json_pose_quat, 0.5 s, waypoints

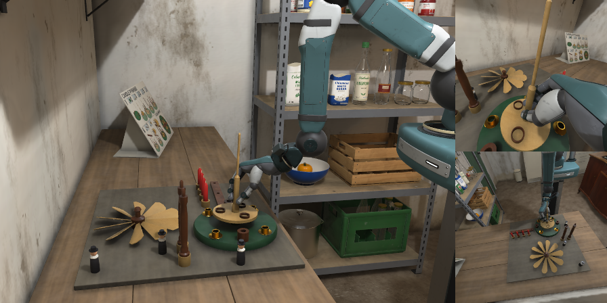R 526 -109 106, 49 31 -82, 59 -80 4, 9, tips 15 34 124, 23 56 125, 6 59 125. Camera 608 848 521, -6 -96 -29, -100 5 2
{"arm": {"position": [0.526, -0.109, 0.106], "rotation": [0.074, -0.903, -0.304, -0.295], "gripper": 0.009, "thumb": [0.015, 0.034, 0.124], "index": [0.023, 0.056, 0.125], "middle": [0.006, 0.059, 0.125]}}

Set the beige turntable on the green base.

{"arm": {"position": [0.526, -0.109, 0.086], "gripper": 0.005, "thumb": [0.015, 0.037, 0.123], "index": [0.023, 0.055, 0.125], "middle": [0.006, 0.058, 0.124]}}
